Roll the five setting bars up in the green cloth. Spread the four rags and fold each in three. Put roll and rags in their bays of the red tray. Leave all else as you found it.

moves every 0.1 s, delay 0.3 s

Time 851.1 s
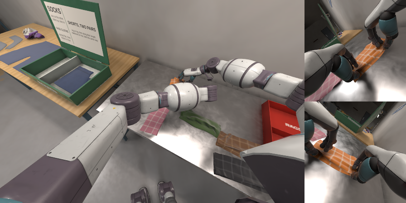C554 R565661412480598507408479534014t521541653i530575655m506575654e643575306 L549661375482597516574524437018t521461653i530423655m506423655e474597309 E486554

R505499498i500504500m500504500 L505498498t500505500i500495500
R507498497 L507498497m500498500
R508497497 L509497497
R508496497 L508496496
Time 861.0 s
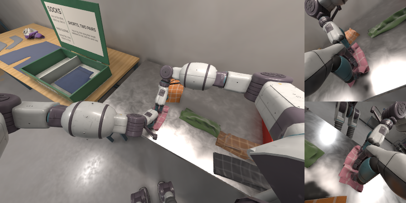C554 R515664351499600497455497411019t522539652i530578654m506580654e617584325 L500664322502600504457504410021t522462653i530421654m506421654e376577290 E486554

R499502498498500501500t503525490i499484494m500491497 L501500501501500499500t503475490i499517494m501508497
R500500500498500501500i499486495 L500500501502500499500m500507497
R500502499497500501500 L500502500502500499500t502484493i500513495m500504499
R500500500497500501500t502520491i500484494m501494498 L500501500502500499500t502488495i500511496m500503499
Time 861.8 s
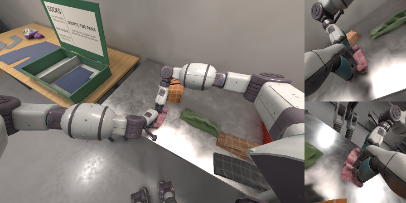C554 R515664350496600491455490411000t523552650i530572653m506572652e617584325 L500664323504600509457510410000t522446649i529428653m506429652e375578288 E486554

Rt502523490m500493497 L500501500i500518493
Ri499481493m500492497 Lt503479491m501506498
R500501500 Li499518493
R500499500 L500499500
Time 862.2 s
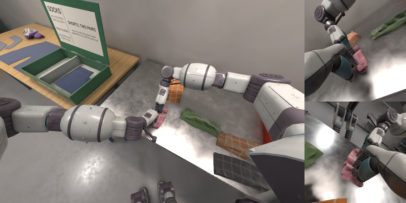C554 R515664350494599489455488411000t523552650i529572654m506571653e616585325 L500664323505599511457512411000t522446650i530428653m506430652e375580287 E486554

R500497501t503524490i500480492m501492497 L499497499t503478490i499519493m500507497
R501495501 L499494499t503478490
R501493501 L499492499t502483493i500516494m500505498
R501491501t503525489 L500491499t501489496i499511496m500503499
R500489501i501479492 L500490499t500494498i499508497m500501500e499492502
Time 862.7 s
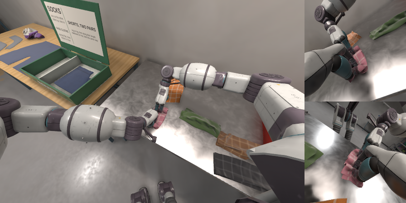C554 R515663350495599489455488411000t522552651i529571654m506570653e616585325 L500663323505599511457512411000t522446650i529428654m506431653e375579287 E486554

R500486501 L499486499e498489503
R500483501m500492497 L499482499e498488503
R501479501m500491496 L500479498t501493498e497487503
R500475501t502526488 L500476499e498484504
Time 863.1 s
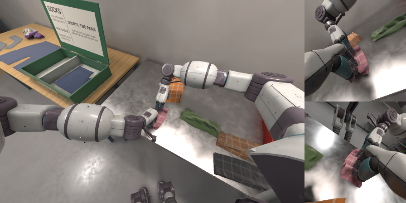C554 R515660350495599489455488411000t522552651i528572654m506570653e617583325 L500660323505599511457512411000t522446650i531428654m506431653e374577287 E486554

R500474501 L500474500e497483504
R500477500 L500476500e498484504
R501480501 L500480500e498486504
R501485501 L500485499
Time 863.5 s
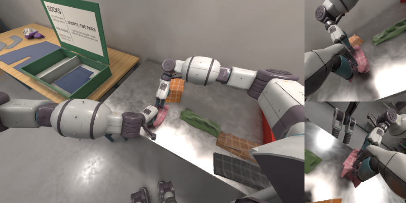C554 R515651351494599489455488411000t523551651i531571654m505569653e619580326 L500651322505599511457512411000t522446651i530428654m506430653e373572289 E486555

R500493500
L500497500
hold
R500500500
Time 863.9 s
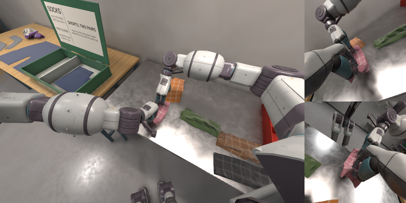C554 R516642351494599489455488411000t523551651i531571654m505569653e620576326 L500642322505599511457512411000t522446651i530428654m506430653e372566290 E486554

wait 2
R501498501500502500500 L499498502500502500500
R501496501500505500500 L497496504500505500500
R502494502500507500500 L495493507500507500500t501491497i499509497m500503499
R504492502500509500500 L494492508500509500500t501493497i499508497m500502499
